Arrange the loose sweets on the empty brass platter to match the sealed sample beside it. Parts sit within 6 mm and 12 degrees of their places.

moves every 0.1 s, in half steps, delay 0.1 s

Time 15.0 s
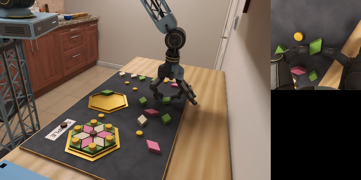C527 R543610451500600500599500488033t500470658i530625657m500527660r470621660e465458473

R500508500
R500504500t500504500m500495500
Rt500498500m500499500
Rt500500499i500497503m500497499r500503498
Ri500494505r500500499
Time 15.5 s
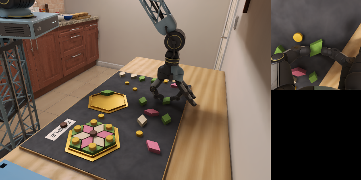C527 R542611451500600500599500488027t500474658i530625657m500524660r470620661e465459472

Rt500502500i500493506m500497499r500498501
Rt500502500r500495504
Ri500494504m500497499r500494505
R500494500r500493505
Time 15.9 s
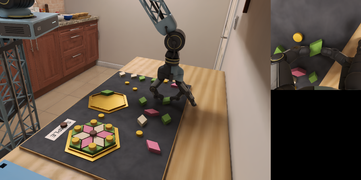C527 R542611451500600500599500488026t500473658i530619662m500523660r470619661e465459472

R499488498i500495503r500494504
R496474498501502502500i500496503m500497499r500496503
R490464497501504502500
R478460494500508500500
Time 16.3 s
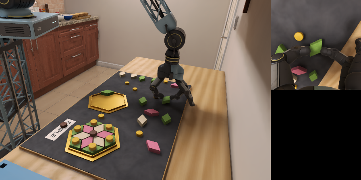C527 R542609451500600500599500487026t500473658i530613666m500522660r470612667e464457472

R462464488500512500500e473456490
R432474478500522500500
R405480468500532500500
R388486466501538502500
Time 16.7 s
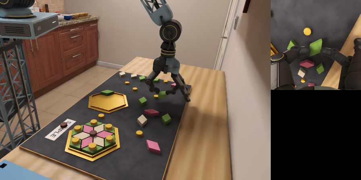C527 R534602448500600500598500478026t500473658i530611668m500522660r470611668e459448471

R388488466501538502500
R390494464501538502500
R388496463500538500500
R388498466501536502500
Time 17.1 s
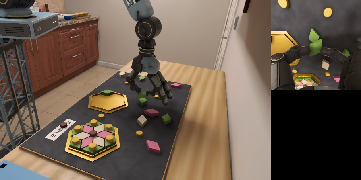C527 R511599441500600500588500453026t500473658i530611668m500522660r470611668e450436469

R388502466501536502500
R396508467500534503500
R406512470500532503500
R429516478501524502500
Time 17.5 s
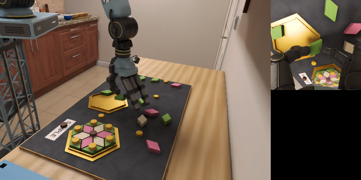C527 R488600434500600500573500431026t500473658i530611668m500522660r470611668e442430464

R451520484500516500500
R475516493
R493506500498502501500
hold
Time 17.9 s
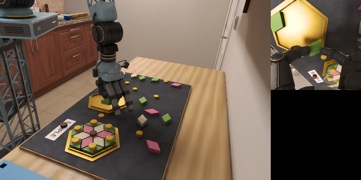C527 R477604430500600500563500423026t500473658i530611668m500522660r470611668e439430460

hold
R502514499
R503526500
R503528500
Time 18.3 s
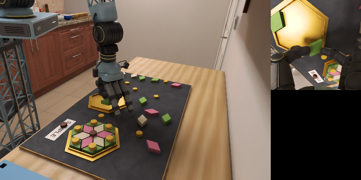C527 R477604430500600500563500422026t500473658i530611668m500522660r470611668e440430460

R502522499t500502499m500498500
R499514498t500501500m500499500
R500508497t500499500m500501500
hold
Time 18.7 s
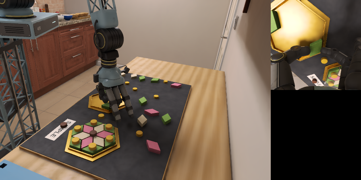C527 R478610430500600500563500422026t500474658i530611668m500522660r470611668e443434458

Rt500498500m500502500
Rt500497500i500504497m500504500r500504497
Ri500509494m500504500r500508494
Ri500511492r500510492
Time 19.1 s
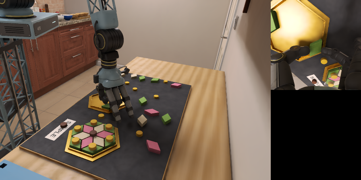C527 R478610430500600500563500422030t500472658i530612667m500525660r470613667e443434458

Ri500509493r500509493
Ri500505495r500507495
R498490501i500503497
R502478499i500504496r500502498
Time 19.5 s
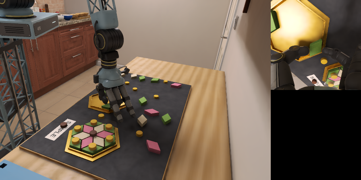C527 R478610430500600500563500422033t500470658i530621660m500527660r470624658e443434458

R522470493502488499500i500505496
R548470487502474499500
R582476477500456500500i500504496r500503497
R610482471500444500500i500501499
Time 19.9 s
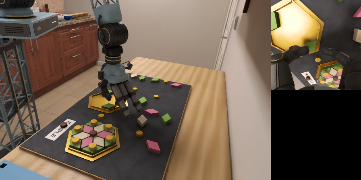C527 R484604428500600501572500431034t500470658i530624658m500527660r470622659e441432459

R624486466500436500500
R624490463500434500500
R623496464500434500500
R624502469499436498500
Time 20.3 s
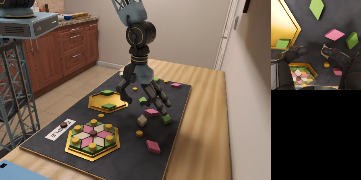C527 R509601421499600501596501471034t500470658i530625657m500527660r470622659e445440455

R616506469499438498500
R605510470500444497500
R579516476500458497500
R554522485499472498500
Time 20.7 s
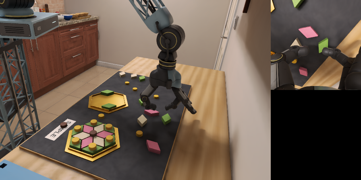C527 R532602415499600501599501513034t500470658i530625657m500527660r470622659e452455448

R526516495499486498500
hold
hold
R498498501
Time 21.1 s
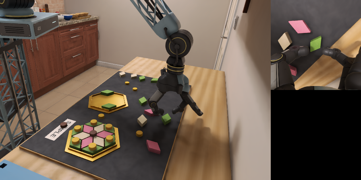C527 R537605413499600501598501522034t500470658i530625657m500527660r470622659e455463446

hold
hold
R501514502499500498500
R501526502
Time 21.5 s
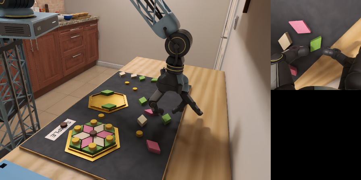C527 R537605413500600500598500522034t500470658i530625657m500527660r470622659e455463446

R500530503
R500520500t500502500m500498500r500503497
R498514501t500505500m500495500
R500508500t500505500
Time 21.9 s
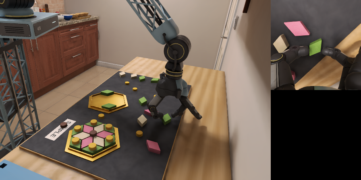C527 R537610414500600500598500522032t500471658i530625657m500526660r470622659e456466446

Rt500504500m500495500r500503497
Rt500499500m500499500
Rt500500499i500497502m500497498r500502499
Ri500495504r500499501
Rt500502499i500493506m500496499r500498502
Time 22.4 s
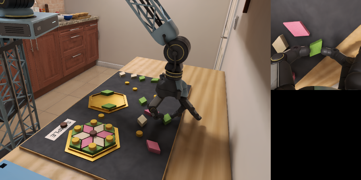C527 R538611414500600500598500522027t500473658i530624658m500523660r470621660e456466446

Ri500493505r500496504
Ri500492506m500498500
R498496501r500497502
R498488501i500496503
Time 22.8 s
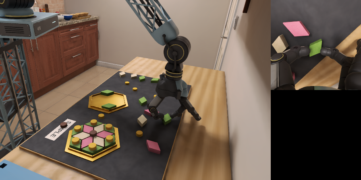C527 R538611414500600500598500522026t500473658i530615664m500522660r470618663e456466446

R497474500500504500500i500497502m500497499
R494462502500508500500
R488464507500514500500
R478474511500524500500
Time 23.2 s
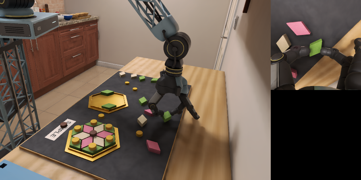C527 R537606414500600500598500519026t500473658i530611667m500522660r470612667e455463447

R461484518500546500500
R445484526501566502500
R436486532501574502500
R436488532500576500500
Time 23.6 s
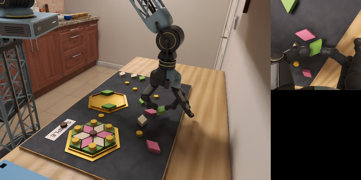C527 R529602417500600500599500488026t500473658i530611667m500522660r470612668e453453452

R435492530500576500500
R435492530501576502500
R435492530501574502500
R437494529501574502500
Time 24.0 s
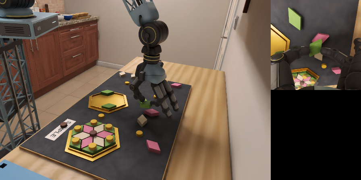C527 R516600424501600500578500438026t500473658i530611667m500522660r470612668e451443461

R436494532500576500500
R436494532501576502500
R436496532501574502500
R437498529501574502500
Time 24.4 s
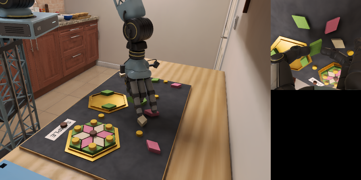C527 R503599430501600500534500406026t500473658i530611667m500522660r470612668e450435470

R435500530500574503500
R435500530498576501500
R436502532500576500500
R435504530500574500500
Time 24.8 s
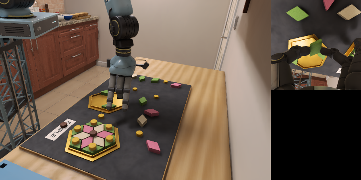C527 R489599436500600500480500402026t500473658i530611667m500522660r470612668e448430479

R437504529501574502500
R436504532501574502500
R436506532498574501500
R438506531498574501500
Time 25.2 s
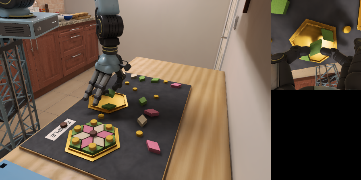C527 R476600443501600500432501427026t500473658i530611667m500522660r470612668e447427484

R441508528501570502500
R445510526501564502500
R457514519500548500500
R471514514500532500500
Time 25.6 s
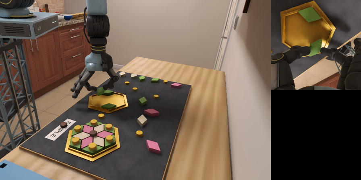C527 R464602449500600500405500470026t500473658i530611667m500522660r470612668e446425487

R485510506501516502500
hold
hold
hold
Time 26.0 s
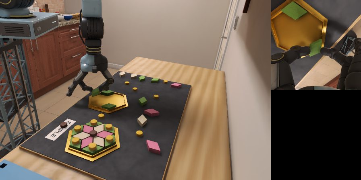C527 R460604451500600500401500485026t500473658i530611667m500522660r470612668e446426486

R501514502500500500500
R504528505
R501530504499502498500
R498522501m500498499r500504497
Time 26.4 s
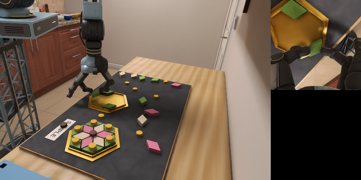C527 R460606451500600501401500485026t500473658i530611667m500522660r470612668e448428484

R496514501t500501500m500499500r500501499
R498508501t500499500m500501500r500501500
hold
Rt500498500m500502500
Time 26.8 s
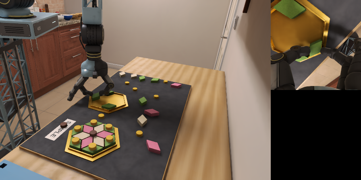C527 R460610451501600500401501486026t500473658i530611667m500522660r470610669e448430480

Rt500498500i500502499m500503500r500503498
Rt500497500i500508495m500505500r500507495
Rt500498500i500510493m500504500r500509493
Rt500499500i500509493r500508493
